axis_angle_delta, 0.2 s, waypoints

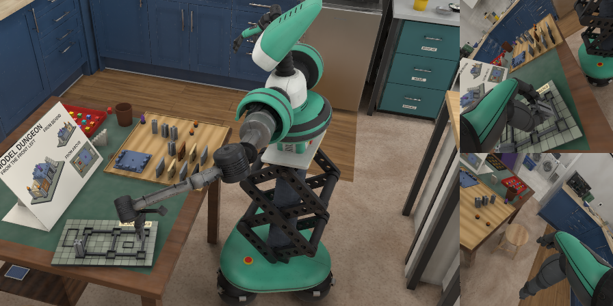R 335 -341 315, 1 0 -100, 98 20 1, 96, tips 15 -12 123, 21 106 124, 4 106 125, -13 107 122, -28 104 102. L 301 640 127, 2 0 -100, -45 89 -1, 19, tips 15 -30 124, 24 -63 125, 6 -63 125, -10 -43 56, -22 -42 51. Base. Camera -339 1459 1255, 30 -72 -62, -91 -41 4

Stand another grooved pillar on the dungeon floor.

right position: 0.0 0.0 0.0; thumb: 0.0 0.0 0.0; index: 0.0 0.0 0.0; ring: 0.0 0.0 0.0
left position: -0.8 2.1 -2.7; rotation: 0.02 0.36 -0.93 2.0; gripper: 0.4; thumb: 0.1 -1.5 -0.4; index: -0.1 0.7 -0.2; middle: -0.1 0.8 -0.3; ring: 0.0 0.1 0.0; little: 0.0 0.0 0.0
